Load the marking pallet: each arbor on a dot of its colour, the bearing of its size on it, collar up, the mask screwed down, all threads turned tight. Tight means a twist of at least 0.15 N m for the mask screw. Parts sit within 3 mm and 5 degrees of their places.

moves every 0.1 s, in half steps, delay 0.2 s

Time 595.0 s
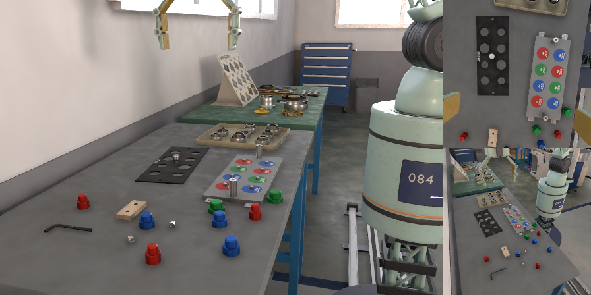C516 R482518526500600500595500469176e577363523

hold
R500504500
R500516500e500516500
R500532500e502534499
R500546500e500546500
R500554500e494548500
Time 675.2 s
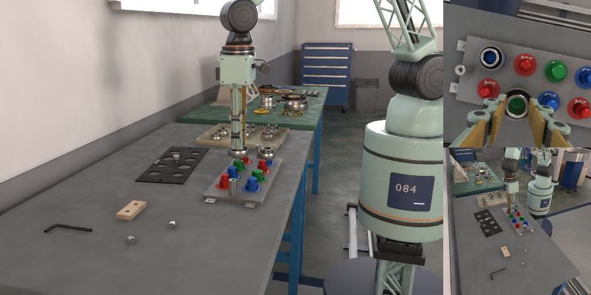C516 R509581535500600501478501402039e574399550

R500500500
hold
hold
hold
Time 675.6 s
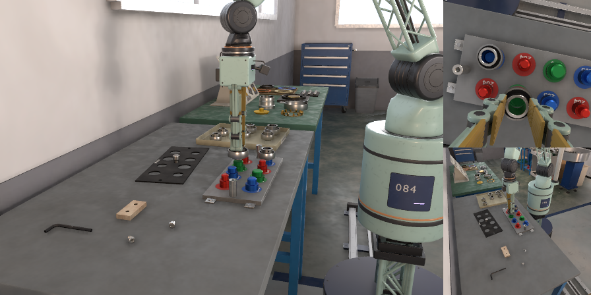C516 R509582535500600500478500402039e573399551

hold
R502508499
R502516499
R500522500
R500520500
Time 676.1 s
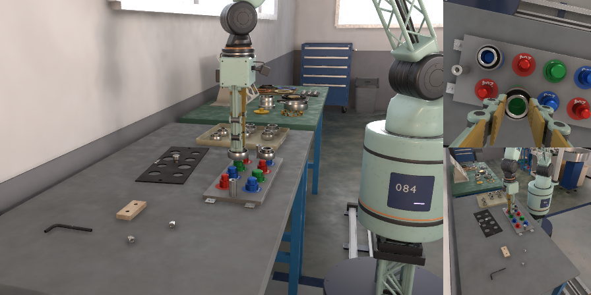C516 R509583535500600500478500402039e573400551

R500516500
R500510500
hold
hold
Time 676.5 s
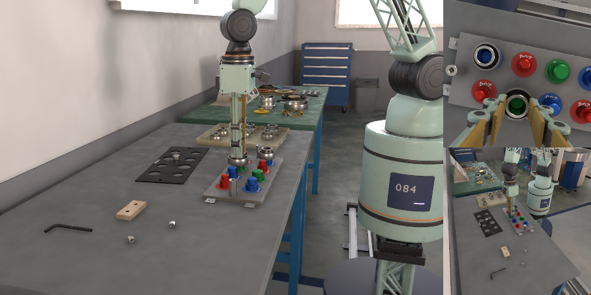C516 R509587535500600500478500402039e569402550

R500502500500500500510
hold
hold
hold
R500496500
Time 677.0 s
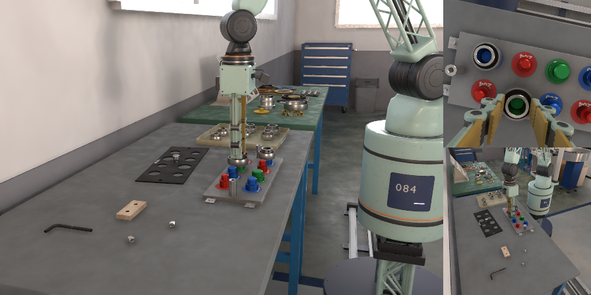C516 R509588535500600500478500402049e569402550

R500478506
R496458517
R489452549
R481460582
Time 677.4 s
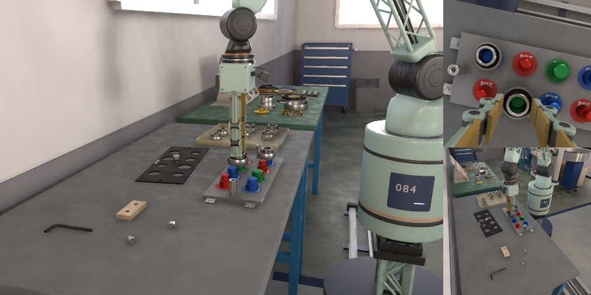C516 R509585536500600500478500402049e570402550

R477476605
R475488612
R473498613
R474504614
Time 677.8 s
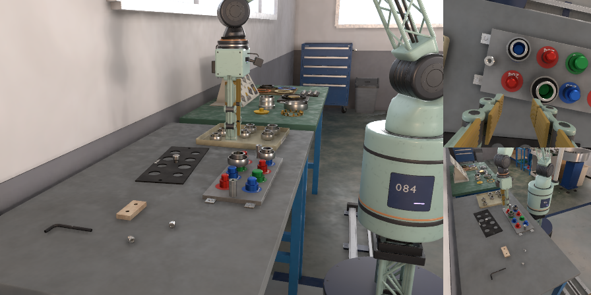C516 R505577552500600499478499402049e575398560

R476508613
R474512614
R476514613
R476516613
